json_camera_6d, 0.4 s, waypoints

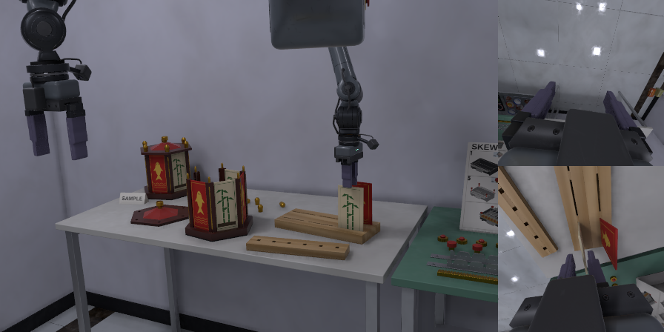R 319 52 1657, 5 97 22, 60 -21 77, 26. L -338 -28 938, 5 97 23, -84 -8 54, 94. Base. Camera 628, -5 -97 -23
{"right": {"position": [0.319, 0.052, 1.657], "rotation": [-0.800, -0.090, 0.594, 0.598, -0.208, 0.774], "gripper": 0.026}, "left": {"position": [-0.338, -0.028, 0.938], "rotation": [-0.540, 0.218, -0.813, -0.840, -0.077, 0.537], "gripper": 0.094}, "base": [0.000, 0.000, 0.000]}

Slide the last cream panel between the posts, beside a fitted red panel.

{"right": {"position": [0.320, 0.075, 1.663], "rotation": [-0.800, -0.090, 0.593, 0.598, -0.210, 0.774], "gripper": 0.026}, "left": {"position": [-0.338, -0.028, 0.938], "rotation": [-0.540, 0.218, -0.813, -0.840, -0.077, 0.537], "gripper": 0.094}, "base": [0.000, 0.000, 0.000]}
